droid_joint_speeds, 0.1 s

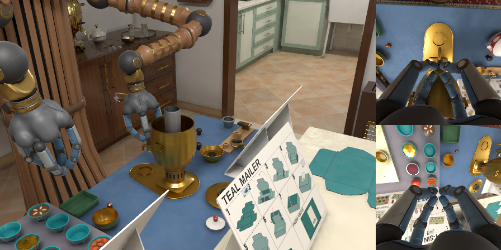R joints 75 83 -86 99 98 -89 -21, 632 -465 1041, 0 26 -97, 71 68 18, 13, tips 0 -16 179, 16 0 179, 0 16 179, -16 0 179. L joints 26 76 -107 121 60 -86 57, 512 -13 876, 16 2 -99, -72 69 -10, 17, tips 0 19 178, 18 1 178, -1 -18 178, -19 -1 177. Torso joints 356. Base. Camera 1297 -897 1504, -50 74 -45, 83 55 -2

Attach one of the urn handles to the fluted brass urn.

[0.00, 0.00, 0.00, 0.00, 0.00, 0.00, 0.00, 0.93, 0.000, 0.000, 0.000, 0.000, 0.000, 0.000, 0.000, 0.000, 0.000, 0.000, 0.000, 0.000, -0.01, 0.05, 0.10, 0.09, 0.09, -0.09, 0.04, 0.92, 0.000, 0.000, 0.000, 0.000, 0.000, 0.000, 0.000, 0.000, 0.000, 0.000, 0.000, 0.000, 0.001, 0.000, 0.000, 0.00]
